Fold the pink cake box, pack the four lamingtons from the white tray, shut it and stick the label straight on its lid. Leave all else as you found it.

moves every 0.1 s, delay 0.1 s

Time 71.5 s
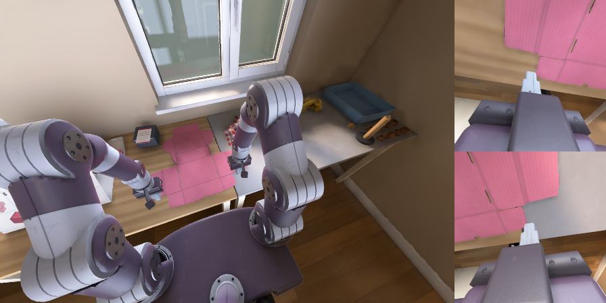C554 R508668336500600500594500533000e517546310 L419667306500600501594500533000e428546279

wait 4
R501499498
L500499498
hold
L501499499
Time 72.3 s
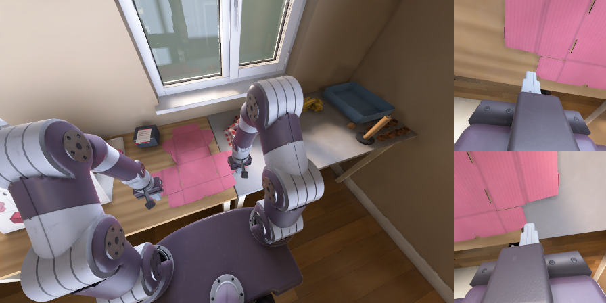C554 R508668336500600500594500533000e518546310 L419667306500600500594500533000e428546279

hold
R500501499 L500501499
R500513500 L501514499
R500527501500499500500 L503527499500499500500
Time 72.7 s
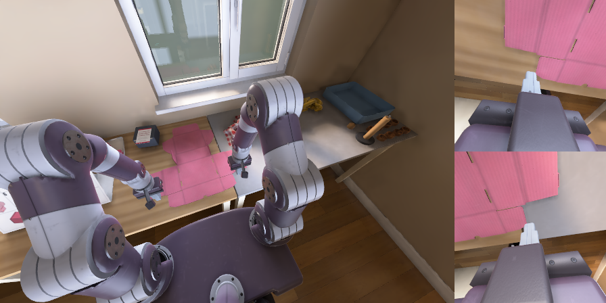C554 R508668336500600500594500533000e518546310 L419667306500600500594500533000e428546279

R500533503 L503533500
R500533502500499500500 L503532500500499500500
R500522500 L503522499
R500511499 L502511498
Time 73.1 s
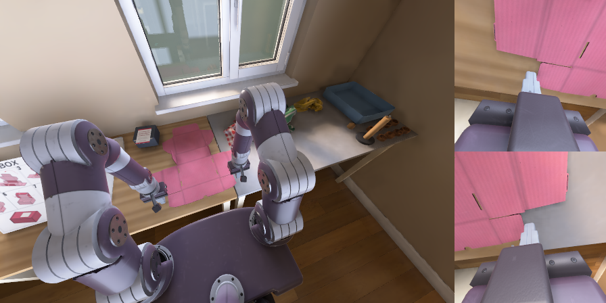C554 R508681336500600499594500534000e514556320 L420680306500600500594500535000e425555289

R500507498 L501507498
R499506499 L501506499
R497503499 L503503501
R495503498 L505501502
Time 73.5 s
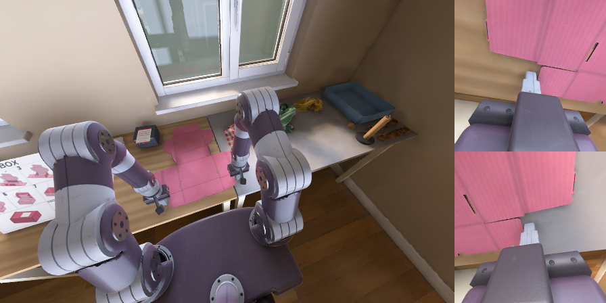C554 R508685337500600500594500535000e513559323 L420684306500600500594500535000e424559293

R493503497 L506500502
R492502497 L506500502
R493502497
hold
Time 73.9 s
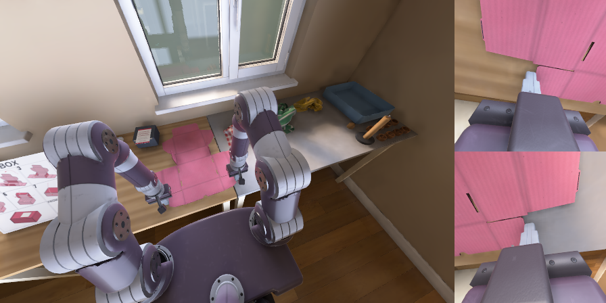C554 R507685336501600500594499535000e512559322 L422684307500600500594500535000e425559293

hold
R494494498 L502500500500500500510
R494485497 L502500500500500500506
R492480496
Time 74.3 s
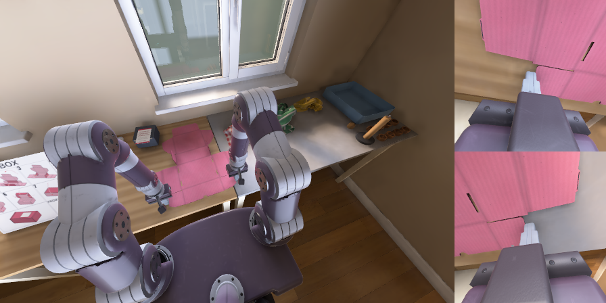C554 R507684336501600500594499535000e512558321 L422684306499600500594501535000e426559293

R490480495
R489482495499500504500
R488486495498500507500
R490491495496500511500
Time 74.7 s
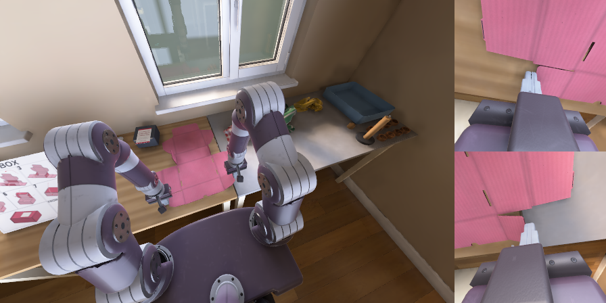C554 R504676335500600500594500535000e513552315 L422684307499600500594501535000e426559293

R492495496495500513500
R489497494495500513500
R483497492495500512500 L503500501
R476498490496500510500
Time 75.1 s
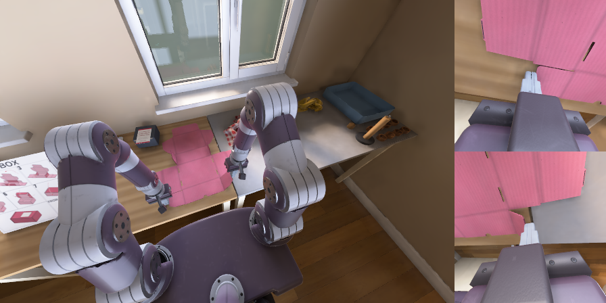C554 R501672334484599495593516534000e518551312 L422684307499600500594501535000e426559293

R472497490498500507500
R470500489498500506500
R471505488498500505500e486507501 Le499501500
R473512489499500505500e486512504
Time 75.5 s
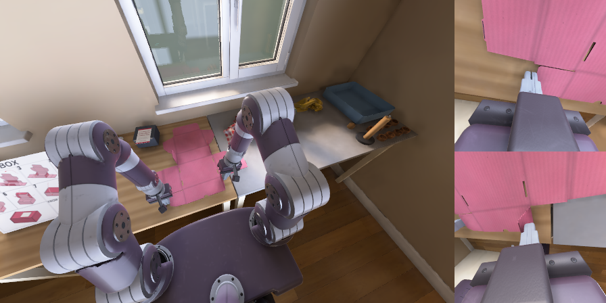C554 R489672330474596490590528533000e515553310 L423684307499600500594501535001e427559293

R477518491499500505500 Le499500502
R482522493499500504500
R487523495
R494515497 L502500500
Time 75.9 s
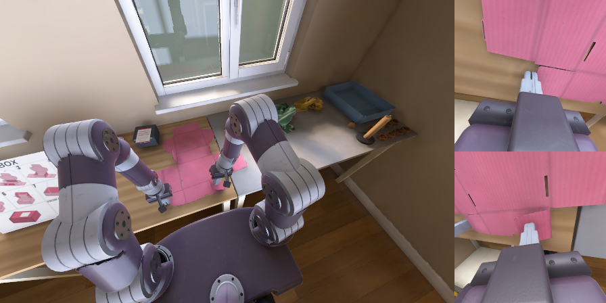C554 R479679326469594488589533533000e509559312 L423683307500600500594500535002e427558294

L504499500
R499504498 L505491501
L505483501
L507480502
